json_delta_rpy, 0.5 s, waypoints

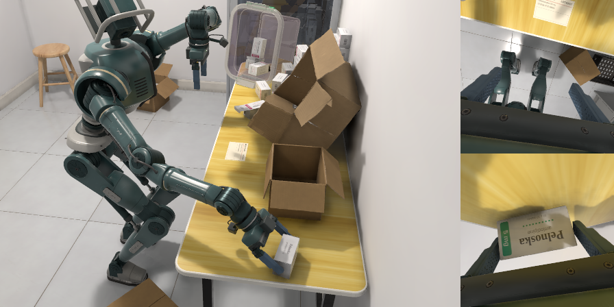R 687 -600 34, 75 -15 -64, 20 98 1, 110. L 349 -46 279, 0 0 -100, 0 -100 0, 110. Camera 646 -1393 873, -11 83 -55, 99 14 1

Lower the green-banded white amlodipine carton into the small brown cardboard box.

{"right": {"position": {"x": -0.7, "y": -0.4, "z": 0.2}, "rotation": {"roll": 0.0, "pitch": 0.0, "yaw": -0.1}, "grip": 0.93}, "left": {"position": {"x": 0.2, "y": 0.1, "z": 0.0}}}
